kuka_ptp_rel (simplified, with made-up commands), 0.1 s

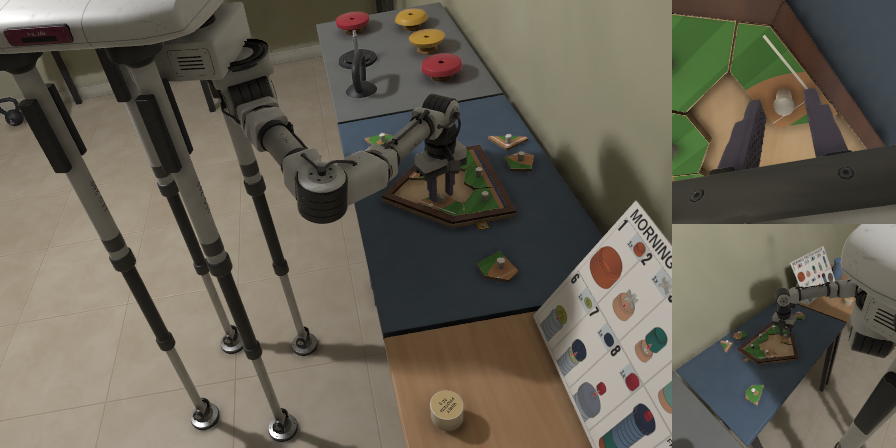R joints 58 84 -96 121 82 -88 117, 650 17 51, -1 0 -100, -81 -58 1, 34. Torso joints 653. Base. Camera 717 -1081 929, -22 73 -65, 97 18 -14

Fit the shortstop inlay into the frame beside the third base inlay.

PTP_REL {A1 -0.84, A2 0.57, A3 0.82, A4 -0.32, A5 0.54, A6 -0.65, A7 -0.05}
